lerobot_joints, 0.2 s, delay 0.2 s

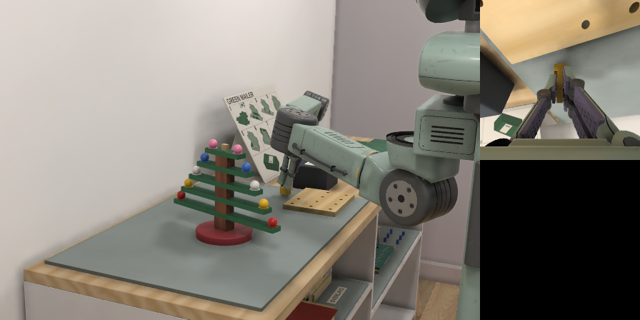R joints 23 100 96 62 97 81 113, 690 -553 56, 32 -11 -94, 33 95 0, 8. Torso joints 609. Base. Camera 26 1264 585, 40 -89 -24, -91 -41 2
{"j1.pos": 23.1, "j2.pos": 99.7, "j3.pos": 96.0, "j4.pos": 61.6, "j5.pos": 96.9, "j6.pos": 81.3, "j7.pos": 113.5, "grip.pos": 6, "t1.pos": 609.2, "forward.pos": 0.0, "left.pos": 0.0, "turn_left.pos": 0.0}

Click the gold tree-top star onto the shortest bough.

{"j1.pos": 12.9, "j2.pos": 105.6, "j3.pos": 91.8, "j4.pos": 73.5, "j5.pos": 93.0, "j6.pos": 85.2, "j7.pos": 112.2, "grip.pos": 0, "t1.pos": 609.3, "forward.pos": 0.0, "left.pos": -0.1, "turn_left.pos": 0.0}
